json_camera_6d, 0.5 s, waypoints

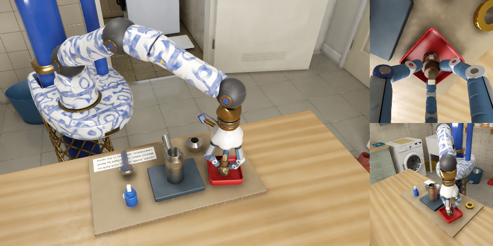R 119 112 943, 2 73 68, 95 -22 20, 32, tips 0 -25 146, 20 12 146, -21 12 146. Camera 781, -1 -75 -67
{"arm": {"position": [0.119, 0.112, 0.943], "rotation": [-0.296, -0.643, 0.706, 0.955, -0.218, 0.202], "gripper": 0.032, "thumb": [0.000, -0.025, 0.146], "index": [0.020, 0.012, 0.146], "middle": [-0.021, 0.012, 0.146]}}

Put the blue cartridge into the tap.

{"arm": {"position": [0.098, 0.048, 0.876], "rotation": [-0.380, -0.621, 0.686, 0.925, -0.275, 0.263], "gripper": 0.040, "thumb": [0.000, -0.027, 0.146], "index": [0.024, 0.014, 0.147], "middle": [-0.024, 0.014, 0.147]}}
